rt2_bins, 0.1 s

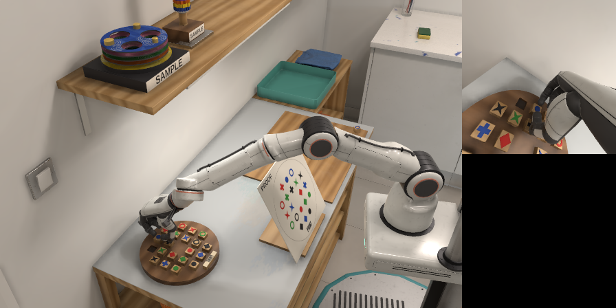R 872 160 793, 1 1 -100, 96 -29 1, 9, tips 25 43 155, 25 84 157, 9 62 97, -14 58 86, -31 57 78. Base. Camera 368 1174 1971, 18 -78 -60, -98 -22 -2

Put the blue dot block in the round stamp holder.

0 128 128 128 128 128 128 255 128 127 128 128 128 128 128 128 128 128 128 128 128 128 128 128 128 128
